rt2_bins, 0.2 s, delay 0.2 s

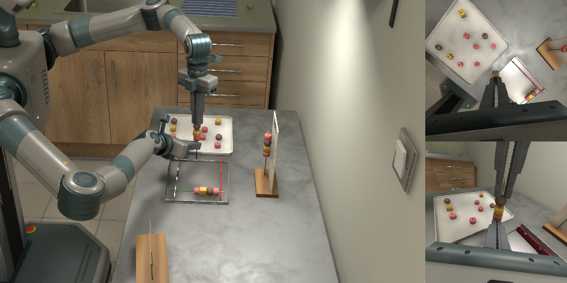R 637 -29 61, 55 72 -43, 80 -60 0, 2. L 639 -27 157, 1 -1 -100, 80 -60 1, 8. Base. Camera 695 -1573 1005, 0 86 -51, 100 2 3

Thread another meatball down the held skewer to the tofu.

0 128 128 128 128 128 128 255 128 128 135 128 128 128 237 128 128 128
